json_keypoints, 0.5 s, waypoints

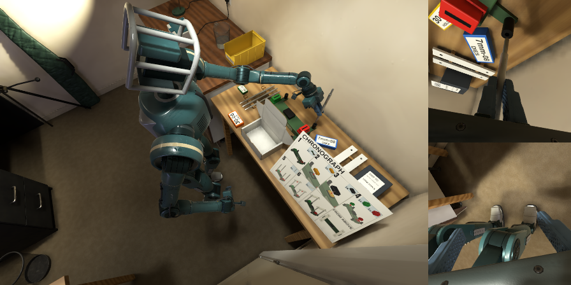R 203 -210 625, 12 43 -90, 12 -90 -41, 104. L 698 122 970, 49 -42 -77, 64 77 -1, 10. Base. Camera 260 -511 1896, -11 47 -87, 99 -1 -13
{"right": {"points": [188.6, -261.6, 732.7, 195.0, -154.4, 650.8, 210.4, -266.2, 599.5]}, "left": {"points": [639.5, 172.5, 1062.1, 707.8, 133.7, 970.1, 688.4, 110.6, 970.4]}, "base": [0.0, 0.0, 0.000]}

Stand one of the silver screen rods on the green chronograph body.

{"right": {"points": [188.5, -261.4, 732.8, 194.9, -154.2, 650.9, 210.3, -266.0, 599.6]}, "left": {"points": [639.4, 170.9, 1053.9, 704.7, 128.3, 962.1, 691.9, 112.9, 962.3]}, "base": [-0.6, 0.0, 0.000]}
